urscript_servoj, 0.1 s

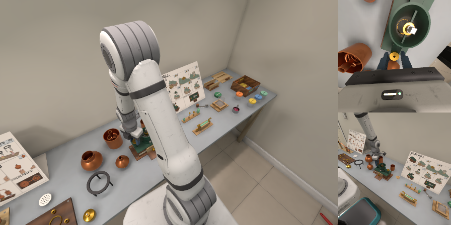R joints -8 28 129 1 22 66, 456 56 111, 0 1 -100, -85 -52 0, 34. Torso joints 518. Base. Camera -7 110 790, 59 -35 -73, -50 -86 0
servoj([-0.1372, 0.4958, 2.2556, 0.0156, 0.3886, 1.1476])
rq_move(177)
set_torso([0.518])
set_base([0.000, 0.000, 0.0000])

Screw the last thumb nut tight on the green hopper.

servoj([-0.1396, 0.4924, 2.2587, 0.0062, 0.3841, 0.6438])
set_base([0.000, 0.000, 0.0002])
